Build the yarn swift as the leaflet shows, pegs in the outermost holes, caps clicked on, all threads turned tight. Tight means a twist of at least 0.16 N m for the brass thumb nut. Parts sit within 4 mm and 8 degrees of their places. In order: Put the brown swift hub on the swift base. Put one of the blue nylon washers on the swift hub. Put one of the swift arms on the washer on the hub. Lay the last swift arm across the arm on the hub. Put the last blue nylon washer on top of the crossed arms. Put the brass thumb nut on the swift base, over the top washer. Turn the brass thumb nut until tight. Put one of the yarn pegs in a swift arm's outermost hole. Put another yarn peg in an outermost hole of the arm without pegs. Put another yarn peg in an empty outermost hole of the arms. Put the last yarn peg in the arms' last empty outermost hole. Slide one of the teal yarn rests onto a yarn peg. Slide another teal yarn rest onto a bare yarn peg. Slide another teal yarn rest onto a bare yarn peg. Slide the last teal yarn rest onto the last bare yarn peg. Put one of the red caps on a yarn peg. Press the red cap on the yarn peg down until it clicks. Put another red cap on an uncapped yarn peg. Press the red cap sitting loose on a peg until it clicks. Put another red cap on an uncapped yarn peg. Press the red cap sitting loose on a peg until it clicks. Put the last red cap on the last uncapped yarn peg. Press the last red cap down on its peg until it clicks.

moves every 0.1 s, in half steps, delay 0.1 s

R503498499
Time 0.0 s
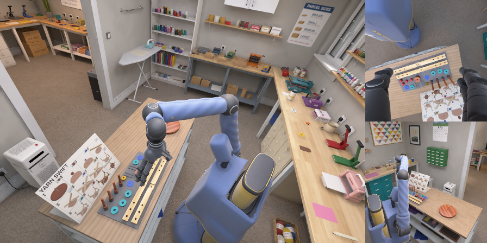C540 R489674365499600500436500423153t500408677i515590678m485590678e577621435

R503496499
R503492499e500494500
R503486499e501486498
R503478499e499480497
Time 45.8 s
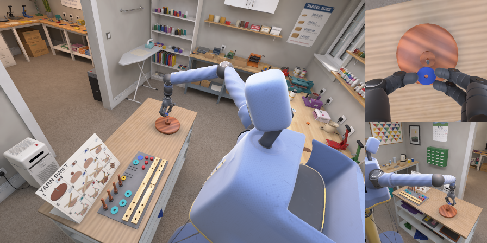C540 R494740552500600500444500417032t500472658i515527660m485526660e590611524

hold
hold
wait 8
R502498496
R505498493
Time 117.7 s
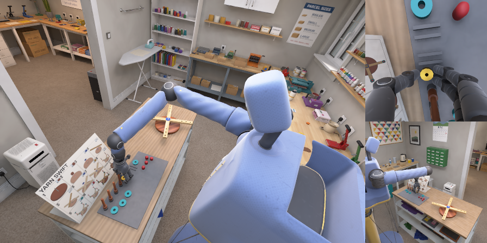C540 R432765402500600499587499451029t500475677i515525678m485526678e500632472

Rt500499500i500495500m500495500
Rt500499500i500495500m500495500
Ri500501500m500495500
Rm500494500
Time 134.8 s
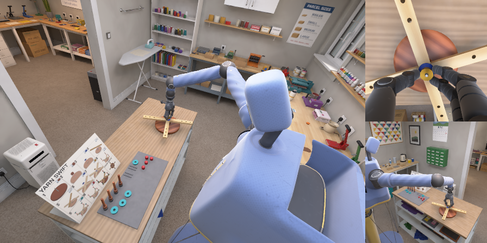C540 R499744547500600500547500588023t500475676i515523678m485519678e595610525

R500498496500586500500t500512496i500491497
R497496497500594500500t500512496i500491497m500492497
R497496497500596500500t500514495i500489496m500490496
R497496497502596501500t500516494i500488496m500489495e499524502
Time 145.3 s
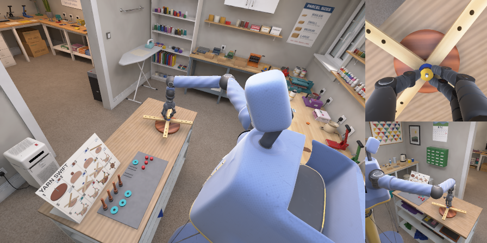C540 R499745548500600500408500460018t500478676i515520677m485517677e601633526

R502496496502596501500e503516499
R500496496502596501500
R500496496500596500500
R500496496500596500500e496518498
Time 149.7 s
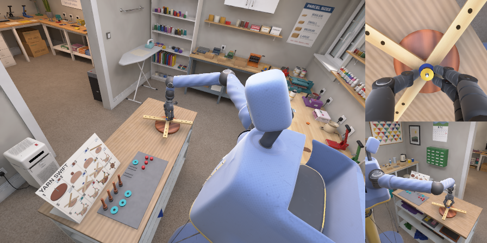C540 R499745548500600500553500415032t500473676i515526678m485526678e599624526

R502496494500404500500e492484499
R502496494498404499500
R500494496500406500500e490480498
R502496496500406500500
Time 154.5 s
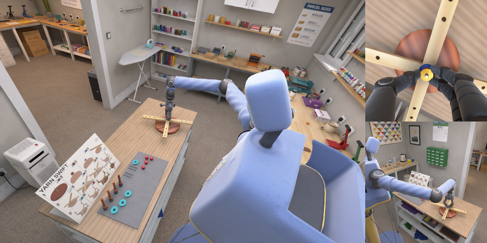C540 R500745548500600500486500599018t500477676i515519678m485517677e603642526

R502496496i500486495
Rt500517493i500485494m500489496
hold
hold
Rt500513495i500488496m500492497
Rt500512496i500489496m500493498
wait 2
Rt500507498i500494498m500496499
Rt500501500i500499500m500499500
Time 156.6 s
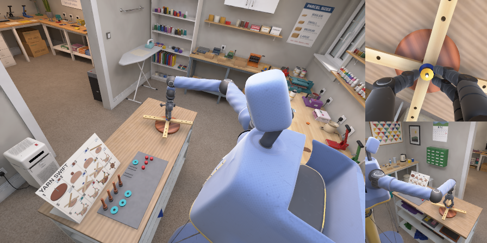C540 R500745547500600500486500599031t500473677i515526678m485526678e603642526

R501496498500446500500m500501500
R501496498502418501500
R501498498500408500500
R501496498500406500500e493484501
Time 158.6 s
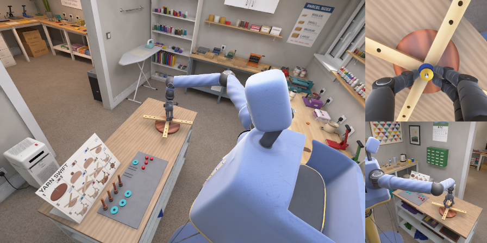C540 R499745548500600500538500407032t500472677i515526678m485526678e599626526

R500494494500402500500e489482500
R502496494500404500500
R502498494500402500500t500505500i500495500m500495500
R502500494500402500500e490486498
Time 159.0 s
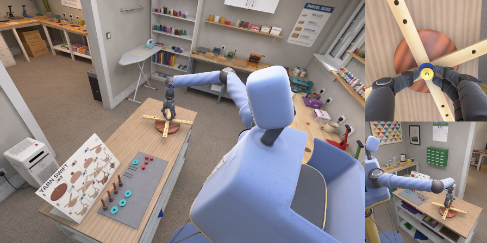C540 R499745547500600500590500457031t500473677i515526678m485526678e598621526

R502494496499408502500t500505500i500495500m500495500
R501494498500440500500t500498500i500499500m500495500
R501494498500478500500m500495500
Rm500495500
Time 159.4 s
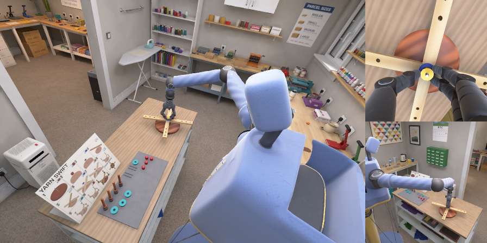C540 R499745547500600500599500510024t500475677i515523679m485520678e597618526

R502498496500506500500t500503499i500497499m500498499
R499498497500538500500t500511497i500491497m500494497
R499496497500576500500t500518494i500486495m500489495
R499496497500594500500t500518493i500484495m500486495e498522499
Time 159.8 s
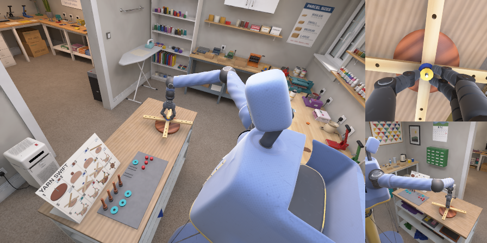C540 R499745547500600500598500481020t500477676i515521678m485517677e598620526

R499496497500598500500i500485495
R499494497500598500500t500518493i500485495
R499496497502598501500
R499496497503598499500e495518502
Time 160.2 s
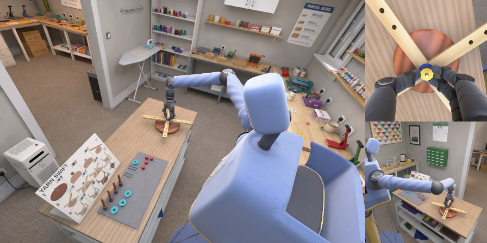C540 R499745548500600500560500420018t500478676i515520678m485516677e599625526

R501496498501598498500
R499496497500598500500
R501496498502598501500
R501496498502598501500e503518499
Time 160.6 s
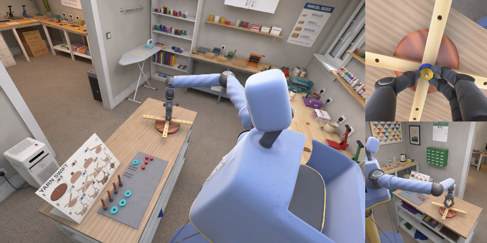C540 R499745548500600500498500400018t500478676i515520678m485516677e599627526

R502496496500598500500
R502496496500598500500
R502496496502598501500
R502496496502596501500
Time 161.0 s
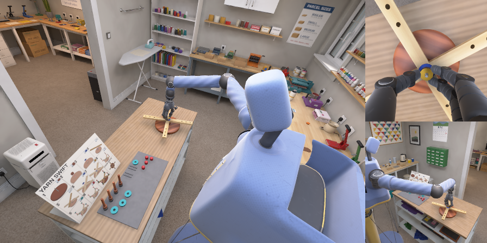C540 R499745548500600500425500434018t500477676i515520677m485516677e601632526

R502496496500594500500e498516499
R502496496500592500500
R502496496501586498500
R502496496500554500500
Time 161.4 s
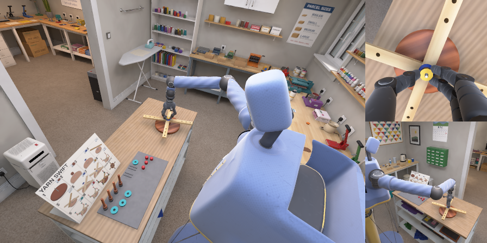C540 R500745549500600500400500497019t500477676i515520678m485516677e602635526

R501496492500518500500
Rm500491497
hold
R499498493500504500500t500524490i500482493m500488495e494496500
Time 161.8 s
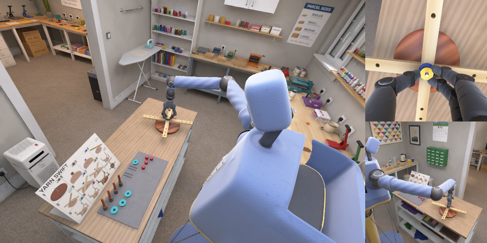C540 R500745549500600500400500504018t500477676i515520678m485514677e602636526

R499498493500518500500t500529486i500477491m500483492e487482501
R499496491500534500500t500530485i500476490m500482492e484470502
R499496493500540500500t500530485e484464502
R500496496500542500500m500480491e487462499
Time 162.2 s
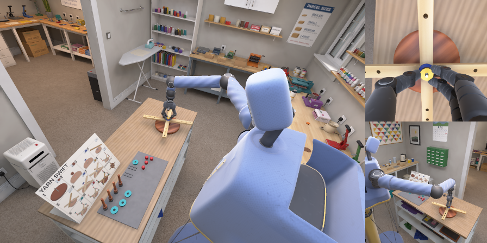C540 R500745548500600500403500525017t500478676i515518677m485516677e601629526

R502496496500542500500i500479491e487464499
R502496496500542500500m500478490
R501496498500544500500e496502500
R502496501500540500500i500482492m500475489
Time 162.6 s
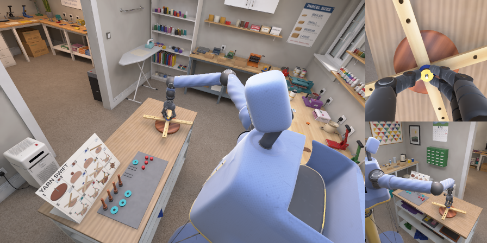C540 R500745547500600500415500553018t500478676i515516677m485520678e600624526

R502496501501526498500
Ri500484493m500472489
R503498503500504500500
hold
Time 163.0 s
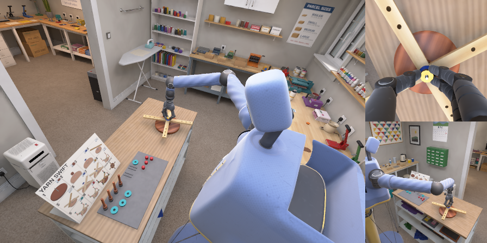C540 R499745547500600500421500562017t500478676i515514677m485521678e600625526

hold
hold
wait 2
R504496500500498500500t500521491i500490496m500479493
R503496497500494500500t500506498i500497499m500494498
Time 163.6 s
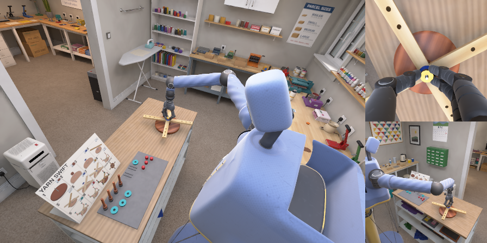C540 R499745547500600500421500561018t500478676i515515677m485521678e600625526

Rt500499500i500501500m500501500
R503494497t500498500i500502500m500502500
R502482496t500497500i500503499m500503500e492482499
R500464494t500500499i500499499m500499500e490462498
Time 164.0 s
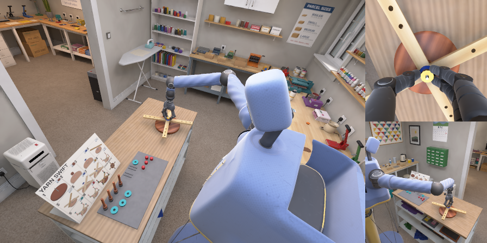C540 R499744547500600500420500560024t500475676i515518678m485524678e600623526

R493446475500498500500t500499500i500500499m500500499e488462497
R480442450500494500500t500501500i500504500e480458496
R468454426500492500500t500499501i500506501m500501500e470456494
R458464409500490500500i500506501e457468493
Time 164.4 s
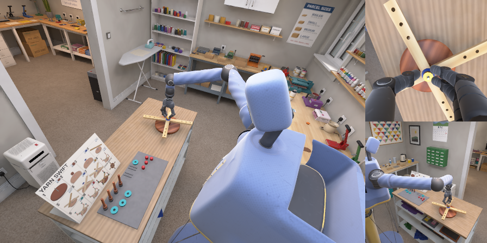C540 R495734537499600500418499557025t500475676i515521677m485524678e597612525

R455478401499488497500e457488495
R454486396498486499500e448500494
R458492398500486500500e453500493
R456490397500486500500e447496491
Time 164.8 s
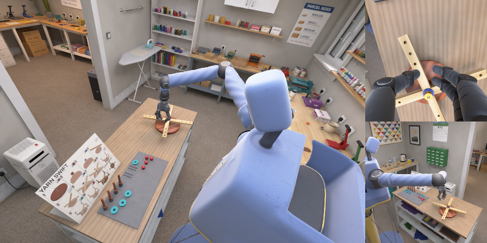C540 R487731518500600500413500550028t500474676i515524678m485525678e590610524

R454490396498486499500e444498490
R452492396498484499500e440500488
R454492396500484500500e432482482
R455492399500486500500e426464476
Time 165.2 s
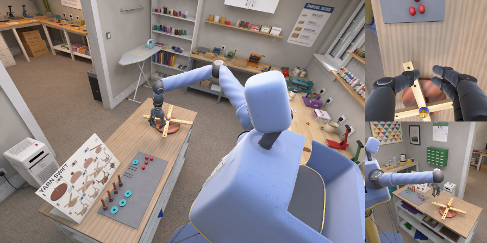C540 R476729493500600501408500538028t500474676i515524678m485525678e573607520

R454492396497484501500e425474473
R457494395498484499500
R454492396500484500500
R454492396499484502500e426502469
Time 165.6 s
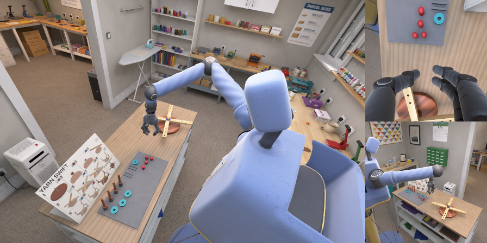C540 R468728473500600501404500529028t500474676i515524678m485525678e560603515

R454492396497484501500e429502468
R454492396498484499500e423498461
R456492397500484500500
R456492397499484502500
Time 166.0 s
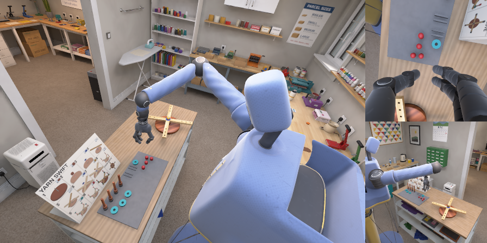C540 R458727451500600500401500516028t500474676i515524678m485525678e543602507

R456492397499486502500e428504455
R455492399500486500500e423498446
R454492396500486500500e422502442
R454494396500486500500e427506441
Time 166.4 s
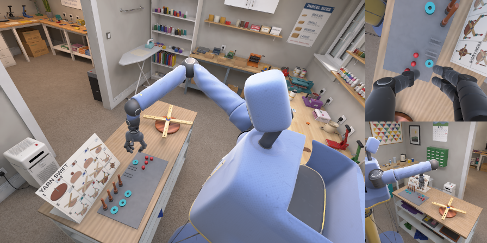C540 R447726426500600500400500504028t500474676i515524678m485525678e521601492

R455492399499486502500e433504442
R458492402499488502500e438504442
R462496408498490499500e440508440
R464498416498490499500e446508443
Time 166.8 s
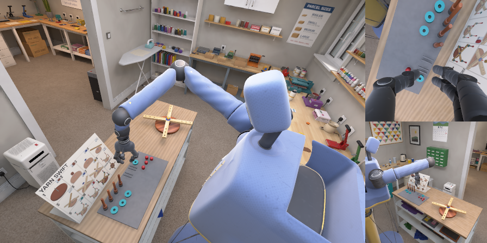C540 R439725407500600500400500495028t500474676i515524678m485525678e510601481

R468500426499492502500
R475504440501494503500
R485510459
R491512475
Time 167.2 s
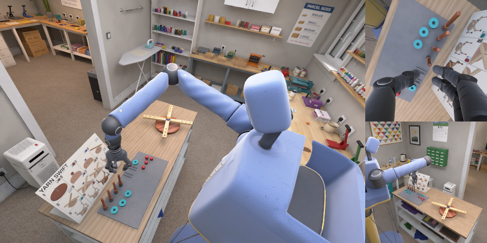C540 R432727392500600500401500490028t500474676i515524678m485525678e499603467

R496512488
R500508496
hold
hold
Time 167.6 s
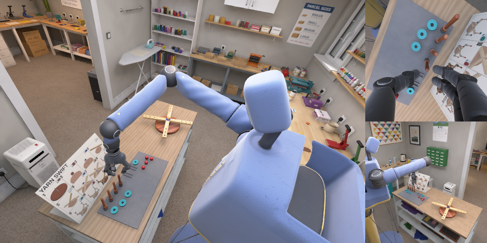C540 R432729390500600500401500490028t500474676i515524678m485525678e497605466

hold
R499512497
R499528497
R499548497e493532497
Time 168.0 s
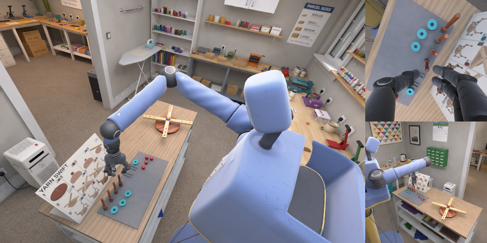C540 R432731390500600500401500490028t500474676i515524678m485525678e497606466

R499564497e491542496
R500580496500500500500e488556493
R502588496e491564496
R502578496e492556494
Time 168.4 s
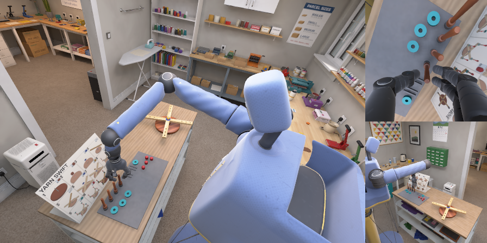C540 R431746390500600500401500490028t500474676i515524678m485525678e495615465

R501562498
R502540496
R503526497
R501510498
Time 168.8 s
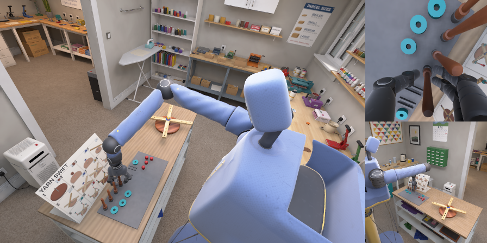C540 R432759390500600500401500490028t500474676i515524678m485525678e494625464

hold
hold
Rt500504500i500497500m500496500
Rt500511500i500489500m500488500
Rt500505500i500496500m500496500
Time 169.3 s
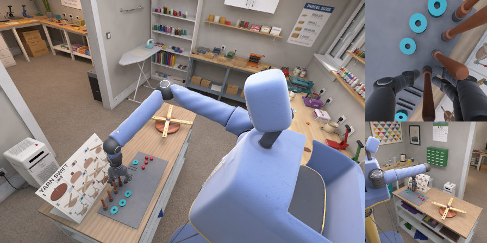C540 R432760391500600500401500490024t500476676i515523678m485523678e494626464

Rt500508497i500494498m500494498
Rt500518492i500487495m500486494
Rt500527486i500478491m500478490
Rt500526486i500478491m500477490
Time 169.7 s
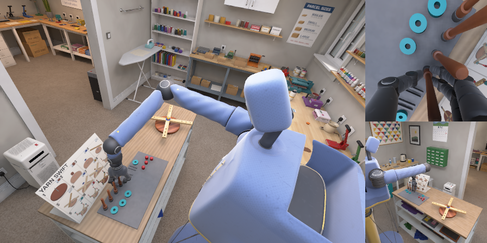C540 R432760391500600500401500490009t500485675i515516676m485516677e494626464

hold
Rt500525487
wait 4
R501500498
hold
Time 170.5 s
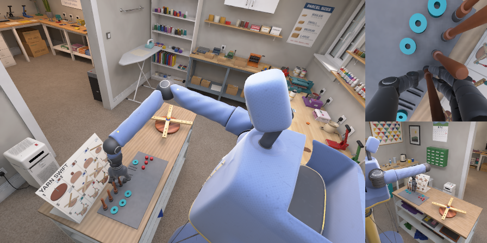C540 R432760391500600500401500490007t500486674i515515676m485515677e494626464

hold
hold
R500486496
R499474497
R500464500
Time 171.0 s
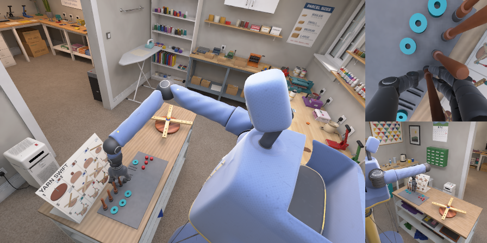C540 R431758390500600500401500490007t500486674i515515676m485515677e494624464

R504456506e507468509
R512450529
R521448554
R531458576
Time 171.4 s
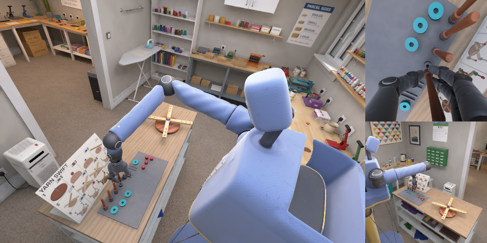C540 R433749395500600500401500490007t500486674i515515676m485515677e499617470

R534468590e559472566
R535478597e564476566
R537484598500500500500e566482564
R536486595e569484563
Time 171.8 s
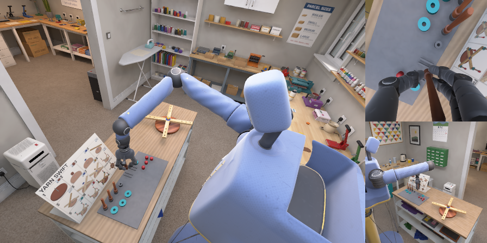C540 R440743416499600500401499490007t500486674i515515676m485515677e513611485

R535490597e569488559
R535490597e568490554
R537490598e571492553
R539492599e569496548
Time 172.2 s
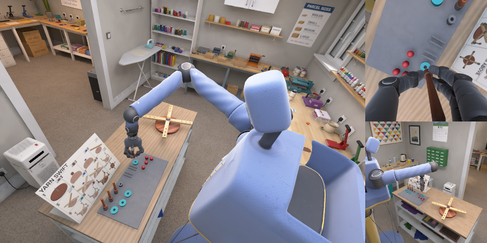C540 R448741438499600500401499490007t500486674i515515676m485515677e528608498

R538492596e568490544
R535490597502500501500e573490543
R535490597e572494541
R537490598e568492535
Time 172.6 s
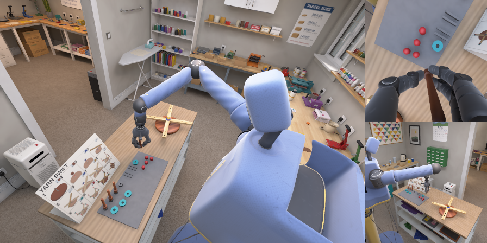C540 R456739461498600500401498490007t500486674i515515676m485515677e544606508

R536492595e569494533
R537492598502500501500e569500531
R537490600e568498528
R537488598e562496524
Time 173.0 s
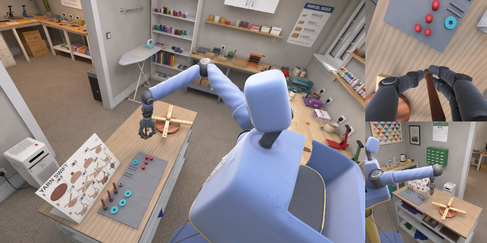C540 R463738483498600500401498490007t500486674i515515676m485515677e559604515

R538490596500500500500e557496519
R537490598t500524488e556494517
R536490595e550500514
R535490597502500501500e547502513
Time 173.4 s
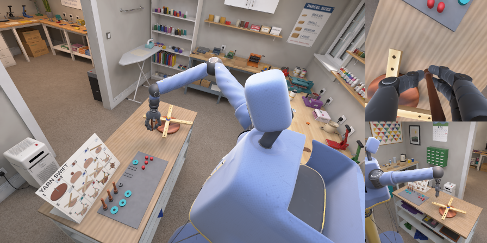C540 R470737503497600499401497490007t500486674i515515676m485515677e569603518

R535490597e543502511
R536490595e539502510
R536490595
R537490598502500501500e540528512
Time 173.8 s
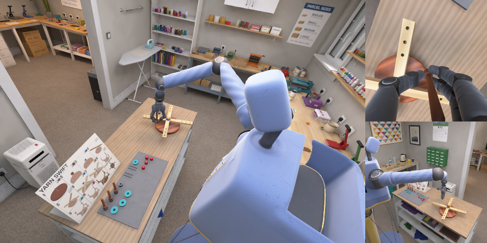C540 R478735525497600499401497490007t500486674i515514676m485515677e579602521

R537488598
R539492599
R534488596
R536488595502500501500
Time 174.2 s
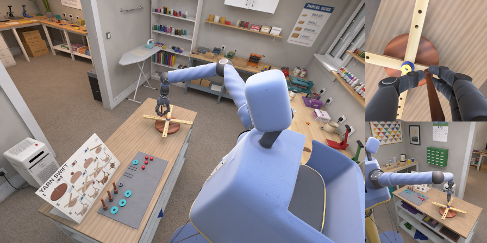C540 R486734548496600499401496489007t500486674i515514676m485515677e587606523

R536488595
R538490596e497524503
R539492599502502501500e492532503
R536496595e480526500
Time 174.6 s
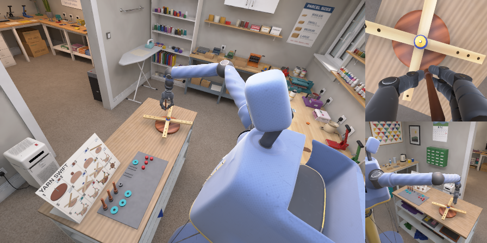C540 R494732573495600499401495490007t500486674i515514676m485515677e589610524

R535498593502500501500e468522498
R532500585e458522496
R528506572e458530496
R524510562e457530495
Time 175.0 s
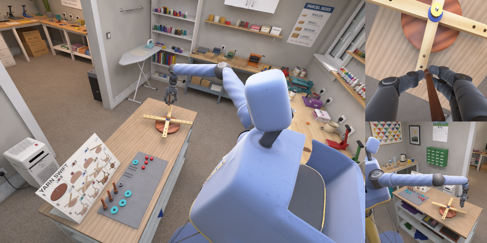C540 R502733593495600499401495490007t500486674i515514676m485515677e584613524

R519516549e453544493
R512518529e463550495
R508522512
R504514502
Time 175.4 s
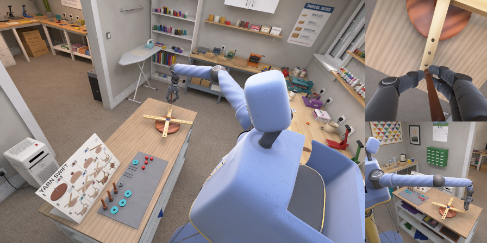C540 R505736603495600499401495490007t500486674i515514676m485515677e580619523

R502506496m500477490
hold
R502498496
hold
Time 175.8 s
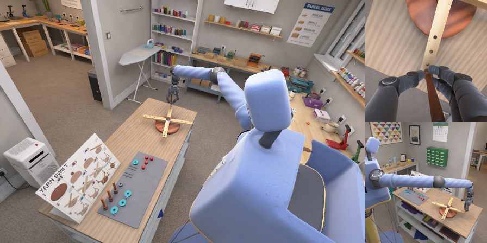C540 R505739604495600500401495490007t500485675i515514676m485515677e579621523

hold
hold
hold
R500494494
R501494492
